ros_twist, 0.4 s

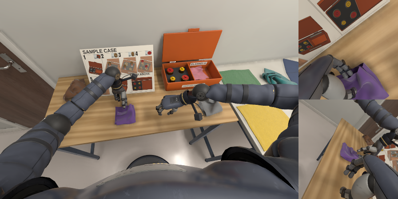R 376 -131 953, 3 14 -99, 17 97 14, 28, tips 15 25 124, 23 68 125, 6 69 125, -10 40 66, -22 39 60. L 485 93 899, -69 -2 -73, -73 -2 69, 28, tips 15 -25 124, 23 -68 125, 6 -69 125, -10 -40 66, -22 -39 60. Base. Head -8 58. Camera 119 -10 1526, 52 -7 -85, -14 -99 0

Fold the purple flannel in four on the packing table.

right_twist: {linear: {x: 0.000, y: 0.000, z: 0.000}, angular: {x: 0.00, y: 0.00, z: 0.00}}
right_gripper: {position: 0.028}
right_thumb: {thumb_x: 0.000, thumb_y: 0.000, thumb_z: 0.000}
right_index: {index_x: 0.000, index_y: 0.000, index_z: 0.000}
right_middle: {middle_x: 0.000, middle_y: 0.000, middle_z: 0.000}
right_ring: {ring_x: 0.000, ring_y: 0.000, ring_z: 0.000}
right_little: {little_x: 0.000, little_y: 0.000, little_z: 0.000}
left_twist: {linear: {x: 0.014, y: 0.042, z: 0.059}, angular: {x: 0.00, y: -0.59, z: -0.09}}
left_gripper: {position: 0.028}
left_thumb: {thumb_x: 0.000, thumb_y: 0.000, thumb_z: 0.000}
left_index: {index_x: 0.000, index_y: 0.000, index_z: 0.000}
left_middle: {middle_x: 0.000, middle_y: 0.000, middle_z: 0.000}
left_ring: {ring_x: 0.000, ring_y: 0.000, ring_z: 0.000}
left_little: {little_x: 0.000, little_y: 0.000, little_z: 0.000}
cmd_vel: {linear: {x: 0.000, y: 0.000}, angular: {z: 0.000}}
head: {pan: 0.00, tilt: 0.00}
